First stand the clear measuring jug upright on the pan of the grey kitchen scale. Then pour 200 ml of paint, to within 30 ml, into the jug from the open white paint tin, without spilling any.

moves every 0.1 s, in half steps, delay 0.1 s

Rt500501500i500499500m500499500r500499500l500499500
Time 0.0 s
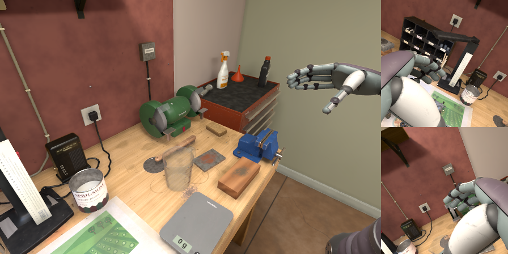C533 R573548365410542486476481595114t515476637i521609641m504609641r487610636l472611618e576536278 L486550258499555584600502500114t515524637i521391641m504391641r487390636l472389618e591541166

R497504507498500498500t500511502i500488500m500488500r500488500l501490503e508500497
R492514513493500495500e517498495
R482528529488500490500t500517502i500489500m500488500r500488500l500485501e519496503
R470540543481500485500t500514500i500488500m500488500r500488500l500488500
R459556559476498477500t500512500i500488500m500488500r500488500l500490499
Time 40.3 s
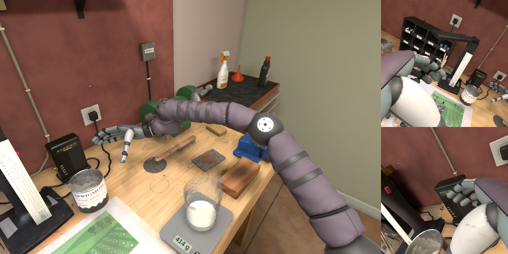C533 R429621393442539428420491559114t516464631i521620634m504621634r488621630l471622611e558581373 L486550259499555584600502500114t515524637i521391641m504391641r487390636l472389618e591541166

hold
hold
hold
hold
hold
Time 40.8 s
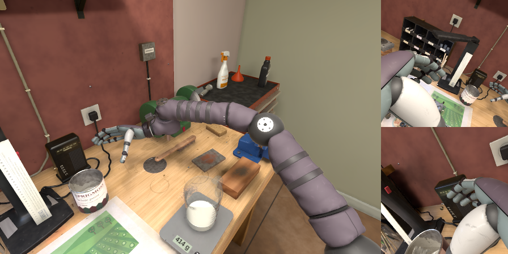C533 R429621393442539428420491559114t516464631i521620634m504621634r488621630l471622611e558581373 L486550259499555584600502500114t515524637i521391641m504391641r487390636l472389618e591541166

hold
hold
hold
hold
hold
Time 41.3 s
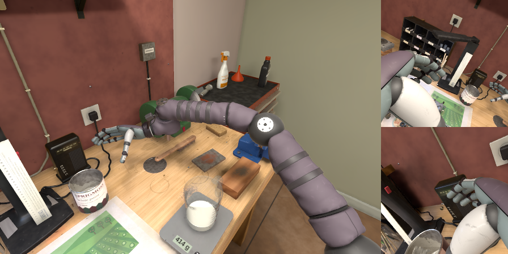C533 R429621393442539428420491559114t516464631i521620634m504621634r488621630l471622611e558581373 L486550259499555584600502500114t515524637i521391641m504391641r487390636l472389618e591541166

done
